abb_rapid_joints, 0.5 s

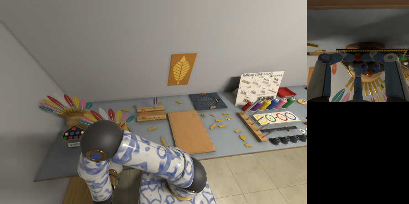R joints -71 46 26 129 -88 71 112, 231 341 901, 79 0 -62, 31 86 40, 20, tips 0 -18 133, 16 9 133, -15 9 133. Torso joints 586. Base. Camera 18 143 1608, 67 -7 -74, -11 -99 0
MoveAbsJ [-70.6,46.3,26.2,128.6,-87.9,70.7,111.7], vmax, fine, tool0;
g_MoveTo 19.7;
Set_thumb [0.0,-17.7,132.8];
Set_index [15.6,9.0,133.0];
Set_middle [-15.3,9.1,132.8];
Set_torso [585.5];
Set_base [0.0,0.0,0.0];

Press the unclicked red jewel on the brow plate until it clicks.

MoveAbsJ [-69.8,47.4,25.0,128.2,-89.9,69.8,112.0], vmax, fine, tool0;
g_MoveTo 0.0;
Set_thumb [0.0,-13.1,132.9];
Set_index [10.9,5.9,133.0];
Set_middle [-11.1,6.8,132.7];
